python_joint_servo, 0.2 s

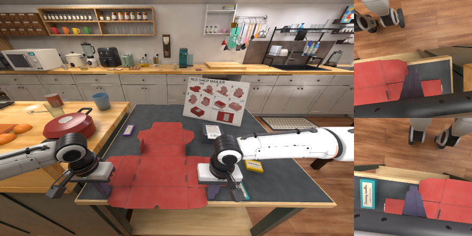R joints 91 38 -107 119 83 -75 83, 368 -131 15, 0 0 -100, 2 100 0, 0. L joints 73 65 -86 121 78 -84 55, 375 278 16, 0 0 -100, 1 100 0, 0. Torso joints 392. Base. Head 0 34. Camera 158 0 517, 83 0 -56, 0 -100 0
right.servo_j([1.594, 0.655, -1.875, 2.069, 1.446, -1.306, 1.447])
right.gripper.move(0.000)
left.servo_j([1.268, 1.137, -1.497, 2.108, 1.356, -1.461, 0.965])
left.gripper.move(0.000)
torso.move(0.392)
base.move(0.000, 0.000, 0.000)
head.move(-0.001, 0.600)

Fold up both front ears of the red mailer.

right.servo_j([1.588, 0.651, -1.877, 2.070, 1.439, -1.303, 1.455])
left.servo_j([1.263, 1.127, -1.500, 2.105, 1.348, -1.457, 0.969])
